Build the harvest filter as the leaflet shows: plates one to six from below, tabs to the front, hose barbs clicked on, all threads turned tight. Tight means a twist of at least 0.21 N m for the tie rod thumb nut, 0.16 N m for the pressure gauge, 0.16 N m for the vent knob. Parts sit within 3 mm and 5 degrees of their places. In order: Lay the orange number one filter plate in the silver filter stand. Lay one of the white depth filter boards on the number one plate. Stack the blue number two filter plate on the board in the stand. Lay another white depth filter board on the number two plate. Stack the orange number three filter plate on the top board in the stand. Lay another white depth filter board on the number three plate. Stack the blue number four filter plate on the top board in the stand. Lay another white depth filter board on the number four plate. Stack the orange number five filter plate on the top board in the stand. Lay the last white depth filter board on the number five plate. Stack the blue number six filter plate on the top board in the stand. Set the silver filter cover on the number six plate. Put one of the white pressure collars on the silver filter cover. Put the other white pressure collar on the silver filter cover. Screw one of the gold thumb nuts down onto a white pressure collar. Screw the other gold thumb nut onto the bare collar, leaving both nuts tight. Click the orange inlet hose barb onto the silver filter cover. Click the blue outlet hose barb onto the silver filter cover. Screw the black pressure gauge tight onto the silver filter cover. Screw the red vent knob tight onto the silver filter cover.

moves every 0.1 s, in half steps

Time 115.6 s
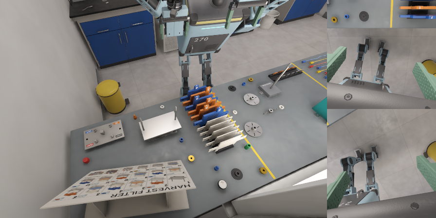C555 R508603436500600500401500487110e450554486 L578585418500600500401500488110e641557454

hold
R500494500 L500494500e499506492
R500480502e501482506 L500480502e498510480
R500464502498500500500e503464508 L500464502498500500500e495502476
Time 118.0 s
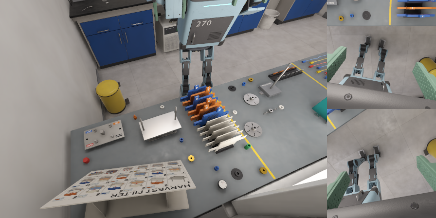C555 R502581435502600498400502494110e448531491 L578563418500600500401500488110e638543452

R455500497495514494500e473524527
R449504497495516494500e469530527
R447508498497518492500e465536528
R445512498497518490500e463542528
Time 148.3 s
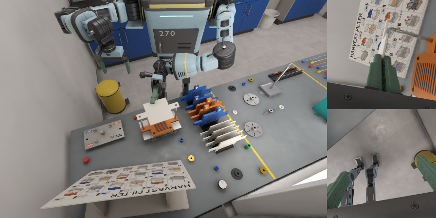C555 R436624396500600500400500504110e378584445 L480636354481512402496599513003e564608401

L502518498
L500520500
L500522500
L500526500
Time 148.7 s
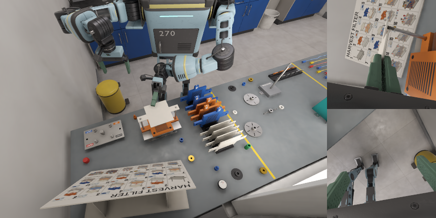C555 R436624396500600500400500504110e378584445 L480641354481512403495599513003e564611401

L500542500e494516506
L500556500
L500562500
L502566500502500500500
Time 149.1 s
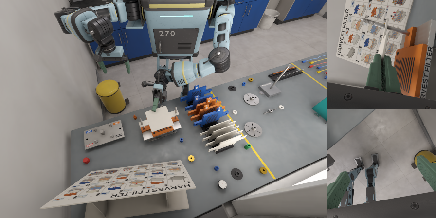C555 R436624396500600500400500504110e378584445 L480653354481512403495599513003e562616404

L502554500
L500540500
L500530500e492510506
L500522500
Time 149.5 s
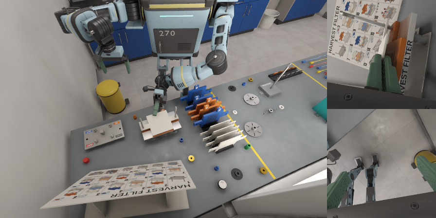C555 R436624396500600500400500504110e378584445 L480662354481512403495599513003e561622406

hold
hold
L500500500
hold
L500500500500500500510
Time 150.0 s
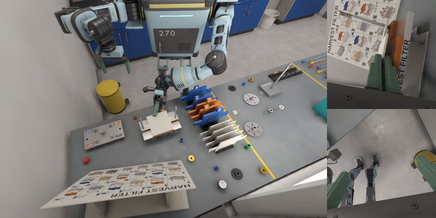C555 R436624396500600500400500504110e378584445 L480663354481512403495599513003e560622406

L500500500500500500506
hold
hold
L498500502
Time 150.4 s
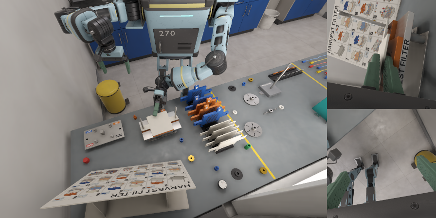C555 R436624396500600500400500504110e378584445 L480663354481512403495599513008e560622406

L493500516
L491498532
L501486534508500504500
L517470527518498505500
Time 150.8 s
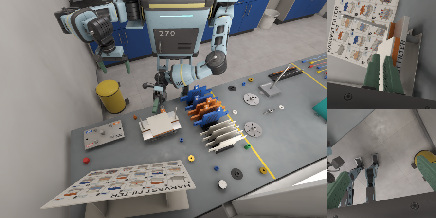C555 R436624396500600500400500504110e378584445 L480660360481516403494598518008e561623406

L535458515526498507500e551466478
L546450506530498511500e567458477
L552446502532498511500e573456481
L552444502532498511500
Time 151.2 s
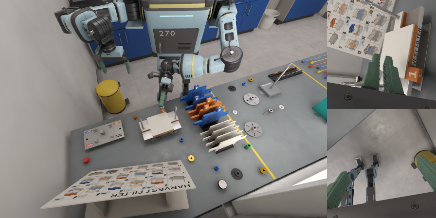C555 R436624396500600500400500504110e378584445 L490649362480537409487591540008e574614402

L552444504532498511500
L552446504534498511500
L554450502534498511500
L556454500532498511500e570462505
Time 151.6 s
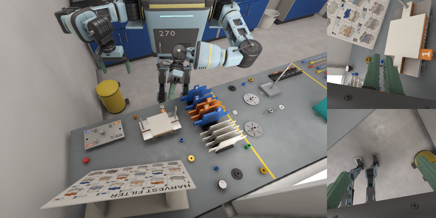C555 R436624396500600500400500504110e378584445 L502638363478557421480576561008e590607401

L562464497532498511500e571464511
L566472495534498511500
L570482493534498511500
L574488491532498511500
